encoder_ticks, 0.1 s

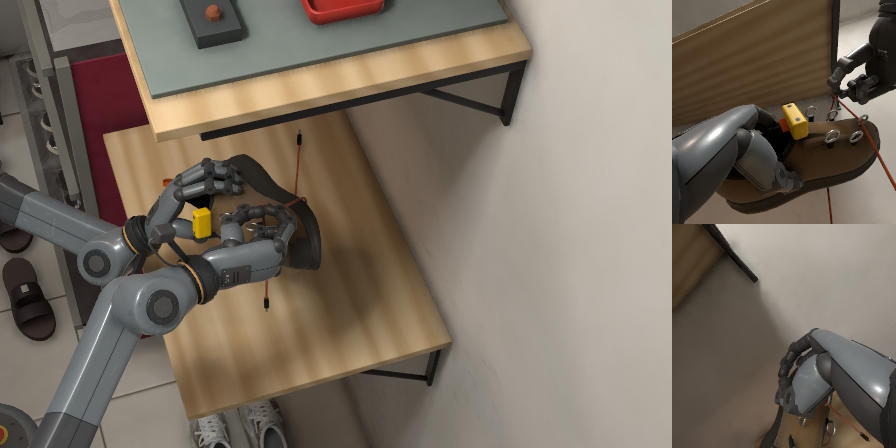R joints 16 50 -19 126 13 -39 127, 627 -151 348, 54 83 -16, 84 -55 -2, 0, tips 18 37 107, 24 49 109, 6 45 63, -14 43 56. L joints 21 13 -44 80 -113 -55 151, 607 -47 228, 95 -32 -1, -12 -34 -93, 58, tips 17 -9 124, 27 -82 125, 6 -86 125, -16 -88 121. Torso joints 653. Camera 323 -1005 1558, 25 53 -81, 93 -36 5
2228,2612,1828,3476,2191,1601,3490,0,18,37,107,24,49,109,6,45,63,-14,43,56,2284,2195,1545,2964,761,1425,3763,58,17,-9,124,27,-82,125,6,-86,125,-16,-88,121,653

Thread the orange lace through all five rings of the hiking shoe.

2204,2623,1832,3479,2194,1603,3476,0,19,45,104,24,41,103,6,45,63,-13,42,57,2288,2189,1544,2958,757,1412,3776,43,23,-60,108,27,-54,119,6,-71,122,-21,-82,121,654
